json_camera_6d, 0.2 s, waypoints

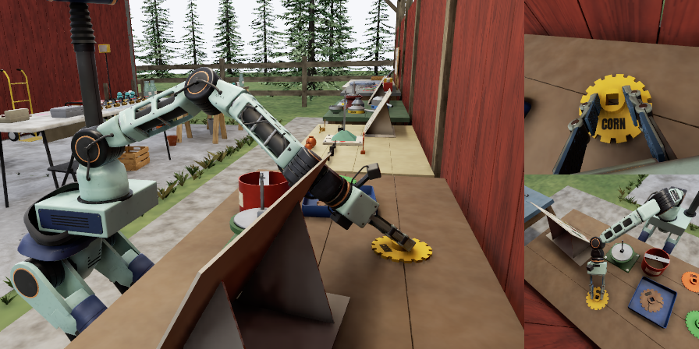R 299 138 904, 77 53 37, 27 25 -93, 41. Base. Camera 417, -2 -96 -27
{"arm": {"position": [0.299, 0.138, 0.904], "rotation": [0.579, -0.814, -0.045, 0.275, 0.247, -0.929], "gripper": 0.041}, "base": [0.000, 0.000, 0.000]}

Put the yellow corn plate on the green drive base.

{"arm": {"position": [0.289, 0.108, 0.897], "rotation": [0.581, -0.812, -0.059, 0.253, 0.248, -0.935], "gripper": 0.031}, "base": [0.000, 0.000, 0.000]}
